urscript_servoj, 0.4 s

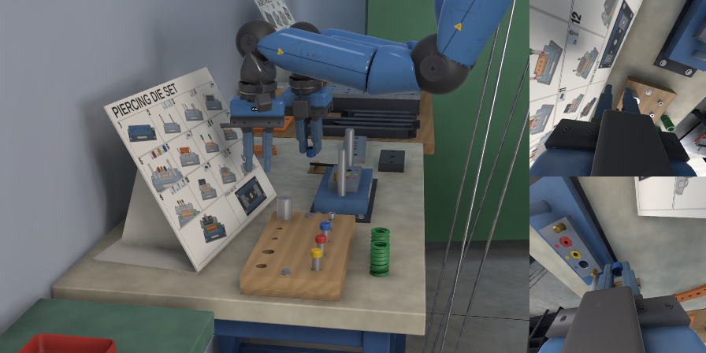R joints -4 -7 110 -6 -109 -60, 368 -216 100, -10 -11 -99, 89 -46 -4, 19. L joints -29 20 81 0 -101 -70, 497 -16 120, 0 0 -100, -99 16 0, 22. Torso joints 835. Base. Camera 630 1392 513, -10 -95 -28, -99 10 -1
servoj([-0.0758, -0.1216, 1.9213, -0.1043, -1.9047, -1.0454]) # right
rq_move(204) # right
servoj([-0.5057, 0.3454, 1.4149, 0.0039, -1.7592, -1.2277]) # left
rq_move(196) # left
set_torso([0.835])
set_base([0.000, 0.000, 0.0000])

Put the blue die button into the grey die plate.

servoj([-0.3327, -0.2723, 2.0213, -0.1941, -1.8910, -0.9849]) # right
rq_move(254) # right
servoj([-0.5055, 0.3467, 1.4122, 0.0040, -1.7576, -1.2280]) # left
set_base([0.000, 0.000, -0.0002])
